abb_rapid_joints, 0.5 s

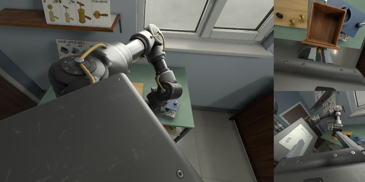R joints 50 37 -16 126 -63 42 -77, 362 -103 602, -37 93 -7, 88 32 -36, 110. L joints 76 35 -123 129 -77 -43 56, 343 302 156, 16 18 -97, 74 -67 0, 18. Torso joints 935. Head 60 54. Camera 88 62 821, 30 51 -81, 86 -51 0
T_ROB_R: MoveAbsJ [49.6,36.6,-16.2,125.6,-62.9,42.1,-77.3], vmax, fine, tool0;
T_ROB_R: g_MoveTo 110.0;
T_ROB_L: MoveAbsJ [75.8,34.9,-122.6,128.9,-77.4,-42.6,56.1], vmax, fine, tool0;
T_ROB_L: g_MoveTo 18.4;
Set_torso [934.8];
Set_head [59.5,54.0];

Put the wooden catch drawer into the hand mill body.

T_ROB_R: MoveAbsJ [49.6,36.5,-16.2,125.6,-62.9,41.9,-77.2], vmax, fine, tool0;
T_ROB_L: MoveAbsJ [68.4,28.0,-121.3,120.4,-73.7,-47.5,43.4], vmax, fine, tool0;
T_ROB_L: g_MoveTo 8.3;
